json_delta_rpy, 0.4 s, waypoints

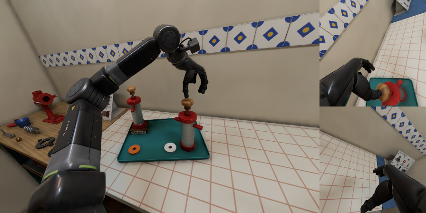R 529 -220 1139, -1 0 -100, 100 0 -1, 96, tips 15 -12 123, 21 106 124, 4 106 125, -13 107 122, -28 104 102. L 527 303 1126, -1 1 -100, -96 28 1, 60, tips 15 -9 124, 24 -84 125, 6 -84 126, -10 -41 62, -22 -40 57. Head 47 21. Camera 138 68 1303, 58 68 -46, 72 -69 -11

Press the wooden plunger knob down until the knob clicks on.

{"right": {"position": {"x": -0.7, "y": 0.5, "z": 0.8}, "rotation": {"roll": 0.0, "pitch": 0.0, "yaw": 0.1}}, "left": {"position": {"x": 2.2, "y": -0.9, "z": -0.6}, "rotation": {"roll": -0.1, "pitch": -0.1, "yaw": -0.3}, "thumb": {"thumb_x": 0.1, "thumb_y": 0.1, "thumb_z": 0.0}, "index": {"index_x": -0.1, "index_y": 0.7, "index_z": 0.0}, "middle": {"middle_x": 1.0, "middle_y": -1.0, "middle_z": 0.0}, "ring": {"ring_x": 0.0, "ring_y": 0.0, "ring_z": 3.0}, "little": {"little_x": 0.0, "little_y": 0.0, "little_z": 2.0}}, "head": {"pan": -0.4, "tilt": 0.0}}
